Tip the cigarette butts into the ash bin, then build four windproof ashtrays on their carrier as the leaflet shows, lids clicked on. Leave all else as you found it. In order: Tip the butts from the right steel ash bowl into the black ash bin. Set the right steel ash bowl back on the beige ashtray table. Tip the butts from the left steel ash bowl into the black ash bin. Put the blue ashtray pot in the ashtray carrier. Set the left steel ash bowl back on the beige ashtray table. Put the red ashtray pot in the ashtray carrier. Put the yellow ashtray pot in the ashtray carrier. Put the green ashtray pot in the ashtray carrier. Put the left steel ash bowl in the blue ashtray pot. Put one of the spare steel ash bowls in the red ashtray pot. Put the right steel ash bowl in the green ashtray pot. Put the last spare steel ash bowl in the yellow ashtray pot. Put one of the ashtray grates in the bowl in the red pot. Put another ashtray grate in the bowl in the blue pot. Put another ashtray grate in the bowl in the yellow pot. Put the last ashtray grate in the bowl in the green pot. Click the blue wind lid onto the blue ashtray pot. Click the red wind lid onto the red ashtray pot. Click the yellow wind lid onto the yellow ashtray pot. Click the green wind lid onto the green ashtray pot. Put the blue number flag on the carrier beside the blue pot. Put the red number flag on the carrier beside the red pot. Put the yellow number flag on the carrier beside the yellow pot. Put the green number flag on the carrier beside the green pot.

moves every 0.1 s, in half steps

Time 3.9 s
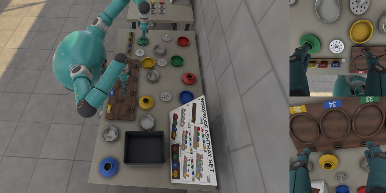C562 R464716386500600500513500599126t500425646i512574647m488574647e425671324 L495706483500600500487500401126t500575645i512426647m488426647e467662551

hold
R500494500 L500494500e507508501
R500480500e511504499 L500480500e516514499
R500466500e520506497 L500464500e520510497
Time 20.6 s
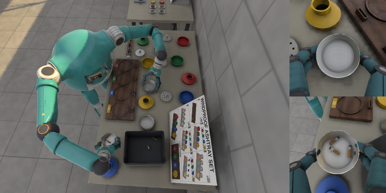C562 R443725294495579561600500508082t500449645i512548647m488548647e382678298 L503742400466579449417500555090t500555645i512448646m488449647e511705503

R515430395500570500500 L500478500t500509500i500490500m500489500
R517428397500572500500 L500456500t500506500m500492500
R527432402500576500500 L515442494504500498500t500502500
R543438415500580500500 L535436487509500495500t500498500i500501500m500501500
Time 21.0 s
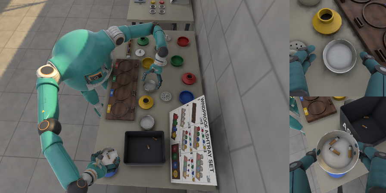C562 R449710272529579554588500453082t500449645i512548647m488548647e387672300 L506732399468581451416500555106t500562645i512439646m488439647e513701502

R564454441499580502500e490470503 L564454476515500491500t500506500i500493500m500493500
R580468468497578500500e451476488 L587480466521500486500t500508500i500492500m500492500e545476426
R591478490498578499500e443484486 L601494462525500484500e541496408
R608482510500580497500e461480492 L607498459526500482500i500497500m500497500e537498397
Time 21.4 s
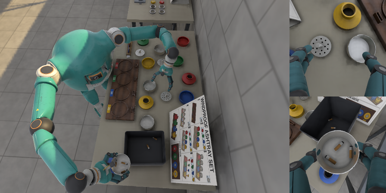C562 R467703265554579528546500411082t500449645i512548647m488548647e382666299 L525728392476590465417499555121t500569645i512432646m488432647e522695486

R620494525500582497500e487476500 L611506457529500479500
R622496529500580497500e523470510 L614506457529500479500
R614494530500574497500e550464521 L615504455529500479500
R592494525500558497500e556468526 L614504454529500479500
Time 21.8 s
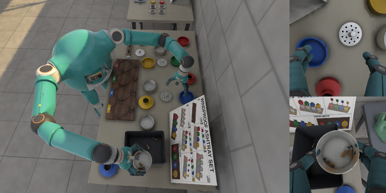C562 R492702269561579494490500400082t500449645i512548647m488548647e386660301 L551729383489598486417499555122t500570645i512431646m488431647e528693461

R564498519498540499500e550478524 L606506458526500480500
R531500509498520499500e527488514 L584504466522500482500e495468405
R509500505 L556502477515500487500
L527500488
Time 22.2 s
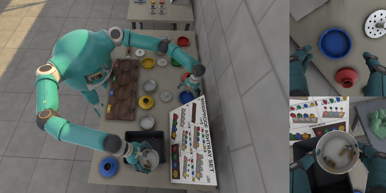C562 R498701271560579486477500403082t500449645i512548647m488548647e393657304 L567729377499600500417499555122t500570645i512431646m488431647e528686440

hold
L503502500500500497500
hold
R498498499496498499500t500532495i500472496m500473496 L500510497t500493500i500507500m500506500
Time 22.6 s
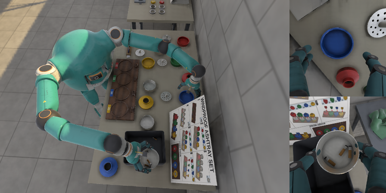C562 R498702271560579486477500403082t500449645i512548647m488548647e393657304 L567729377500600500417500555121t500570645i512431646m488431647e527686439

R498500499487490497500t500528497i500476497m500476497 L499536494t500487500i500513500m500512500
R500500500474478495500t500525498i500478498m500479498 L500556490i500512500m500511500
R500500497456468494500t500522498i500480498m500481498 L501558493t500492500i500512500m500511500
R498498499444464494500t500521499i500482498m500482498 L501544498t500496500i500512500m500511500
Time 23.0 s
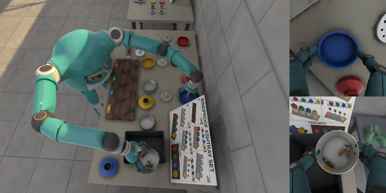C562 R498701270566572478495475403082t500448645i512548647m488548647e388657303 L567740375500600500417500555098t500559645i512445646m488444647e527691438

R497496500436464494500t500520500i500483499m500483499 L500524500t500499500i500505500m500511500
R499492504434466497500t500520500i500484499m500484499 Lt500499502i500503501m500501501
R498488509433468501500t500519500e477478500 Lt500490503i500507501m500504501
R496484515431472505500i500485499m500485499 L499504502t500482503i500512501m500509501
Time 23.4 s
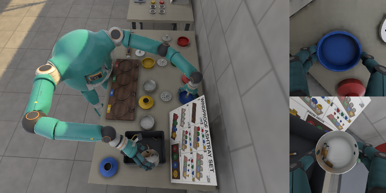C562 R498699271575556464517431429083t500447645i512548647m488547647e382654301 L567742375500600500417500555098t500561646i512446646m488446647e526692438

R493486519431476507500 Li500513501
R494490524430480512500 Lt500480500i500517500m500514500
R496494522429484513500t500518499
R496496525428486515500
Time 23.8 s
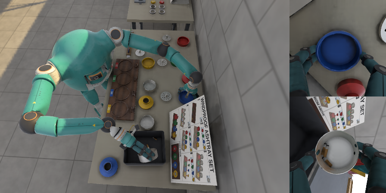C562 R496697276577539449532408477083t500447645i512548647m488547647e379654301 L567742376500600500417500555096t500560646i512446646m488447647e526692438

R495498526428490521500e516498505 Lt500482501
R495500526429494523500e527488511
R496498525430496525500e533488513
R494492524431500527500e538486517
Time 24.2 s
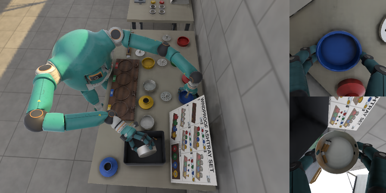C562 R495696281574521437548417528083t500447645i512548647m488547647e384653302 L567742376500600500417500555096t500560646i512446646m488447647e527692438

R494486524431504530500e541478522
R496482522433506531500e545474527
R495474519434510533500e547472531
R492474517436514534500e549472535
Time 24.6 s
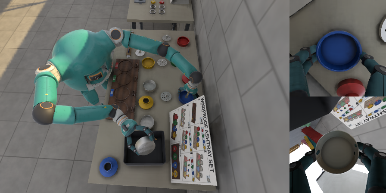C562 R494692285569505428564449557083t500447645i512548647m488547647e394648308 L567742376500600500416500555096t500560646i512446646m488447647e527692438

R492474514439516536500e549474538
R493476509445516536500e545478537
R495480506458514528500e532486527
R496486505473512519500e517496513
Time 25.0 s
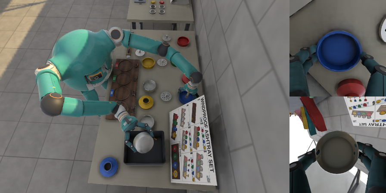C562 R492686287560489421579496561083t500447645i512548647m488547647e403642315 L567742376500600500417500555096t500560646i512446646m488447647e527692438

R496494502485506509500e508504503
R500498500496502502500
hold
hold
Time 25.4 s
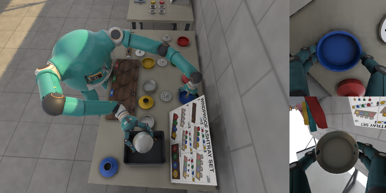C562 R491685287559488420580500560083t500447645i512548647m488547647e404643316 L567742376500600500416500555096t500560646i512446646m488447647e527692438

hold
hold
R488500496516494489500 L494480501
R475498490533490477500 L483458502500502500500
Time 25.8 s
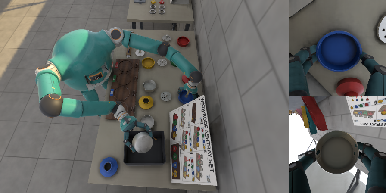C562 R490685287561491421578491561083t500447645i512548647m488547647e401643315 L566740376500600500417500555096t500560646i512446646m488447647e527692439

R458496483553488465500e419498458 L455438506500508500500
R448494480569486457500e394500454 L427436509500512500500e511474541
R443492479575488455500e379504457 L410440511500514500500e510460549
R443494476578492454500e379510467 L406448513502514501500e507460543
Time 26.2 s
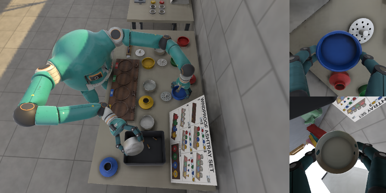C562 R479685283567511427562438548083t500447645i512548647m488547647e380643305 L550726378501600500422501563096t500560646i512446646m488447647e529686447

R441494475580496456500e382510477 L422460513500512503500e506466532
R443496476582500460500e387512489 L445472508500510503500e503470520
R443502482584506464500e400512496 L471484505e501480508
R444512487584512466500e415512502
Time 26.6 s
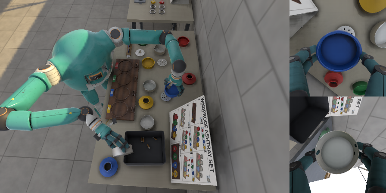C562 R466685278572532439537407495083t500447645i512548647m488547647e355646302 L540721380501600500426500567096t500560646i512446646m488447647e529680452

R449532501583518468500e431512505
R452556516582522472500
R454576530584526476500
R455588539583532478500
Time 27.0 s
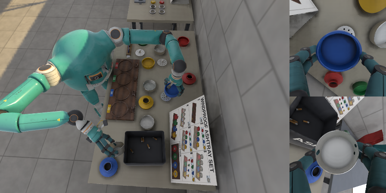C562 R455699283570553453512426434083t500447645i512548647m488547647e343650302 L540721380500600500426500567096t500560646i512446646m488447647e529680452

R456598544581538484500
R457600545580540488500e488518499
R457600545577546492500
R457596543572548495500
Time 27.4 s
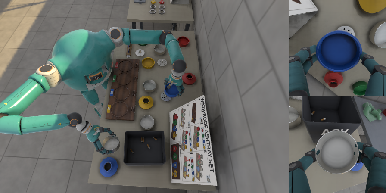C562 R445721294562571468479476405083t500447645i512548647m488547647e339655302 L540721380500600500426500567096t500560646i512446646m488447647e529680452

R465578536557542498500
R475556526540532501500
R487530513522516502500
R496508505
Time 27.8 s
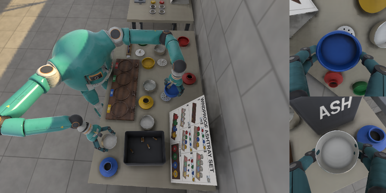C562 R441732298557578475460500408083t500447645i512548647m488547647e339659301 L540722380500600500426500567096t500560646i512446646m488447647e529680452

hold
hold
R501522496
R502542494
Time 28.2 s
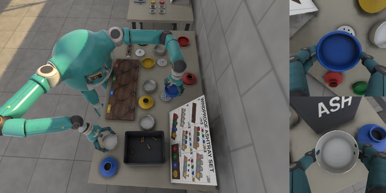C562 R441735298557579476461500408083t500447645i512548647m488547647e339660300 L540721380500600500426500567096t500560646i512446646m488447647e529680452

R501546496e516516492
R500538497e512512494
R498530499e511510496
R500522500e508510496
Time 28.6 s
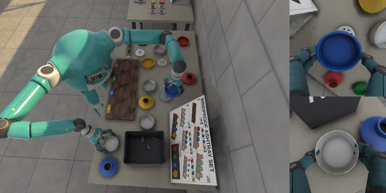C562 R441743297557579476461500408083t500447645i512548647m488547647e342663299 L540722380500600500426500567096t500560646i512446646m488447647e529680452

hold
hold
hold
hold
Rt500509501i500493500m500493500 L473500502500502500500
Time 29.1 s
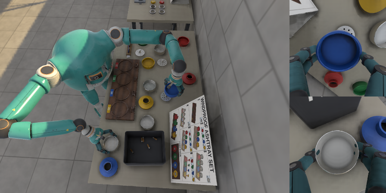C562 R441743297557579476461500408083t500447645i512548647m488547647e343663299 L540722380500600500426500567096t500560646i512446646m488447647e529680452

Rt500501500i500500501m500500501 L442504506500504500500
R500498500t500499500i500502500m500501500 L413506511500506500500
R500498500t500497500i500503500m500503500 L391508514500508500500
R500496500t500496500i500503500m500503500 L378510517500508500500
